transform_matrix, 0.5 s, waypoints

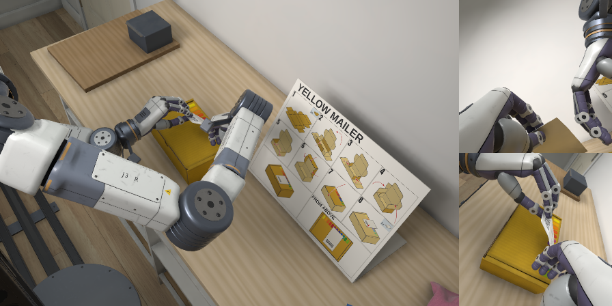R 526 -159 983, -13 -8 -99, 16 98 -10, 56, tips 15 11 124, 21 83 125, 4 82 125, -13 83 122, -28 85 109. L 501 -36 1021, 86 -14 -50, -52 -12 -85, 0, tips 15 -43 124, 21 -54 125, 5 -54 125, -12 -50 121, -27 -51 110. Base. Camera 72 -798 1907, 38 51 -77, 80 -60 0
right matrix: -0.978 0.164 -0.127 0.526 0.175 0.981 -0.084 -0.159 0.111 -0.104 -0.988 0.983; gripper: 0.056; thumb: 0.015 0.011 0.124; index: 0.021 0.083 0.125; middle: 0.004 0.082 0.125; ring: -0.013 0.083 0.122; little: -0.028 0.085 0.109
left matrix: -0.060 -0.515 0.855 0.501 -0.983 -0.116 -0.139 -0.036 0.171 -0.849 -0.500 1.021; gripper: 0.000; thumb: 0.015 -0.043 0.124; index: 0.021 -0.054 0.125; middle: 0.005 -0.054 0.125; ring: -0.012 -0.050 0.121; little: -0.027 -0.051 0.110
base: 0.000 0.000 0.000

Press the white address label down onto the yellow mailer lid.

right matrix: -0.979 0.161 -0.125 0.526 0.172 0.981 -0.090 -0.159 0.108 -0.110 -0.988 0.983; thumb: 0.015 0.012 0.125
left matrix: -0.060 -0.515 0.855 0.485 -0.984 -0.116 -0.139 -0.031 0.171 -0.849 -0.500 0.982; thumb: 0.017 -0.051 0.120; index: 0.020 -0.046 0.122; middle: 0.005 -0.050 0.123
base: 0.000 0.001 0.000
